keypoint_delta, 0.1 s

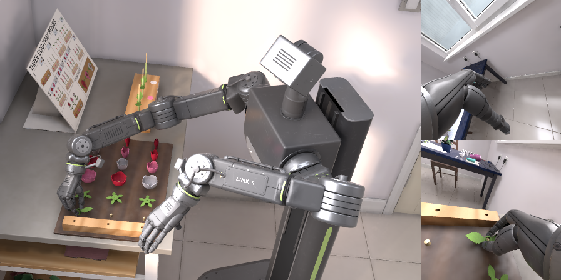R -275 1377 1230, 29 94 -19, -54 0 -84, 2, tips 13 28 104, 14 49 106, 5 37 60, -9 34 54, -18 33 49. L -12 1049 876, 0 100 0, 80 0 60, 81, tips 13 10 103, 18 -89 104, 3 -90 105, -11 -90 102, -24 -88 86. Base. Camera 1402, 6 65 76, 100 -10 0

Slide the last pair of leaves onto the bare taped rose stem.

R500488500498500496502500504t501508498i502489497m500500497r500500499l501500498 L500500500 B500500500
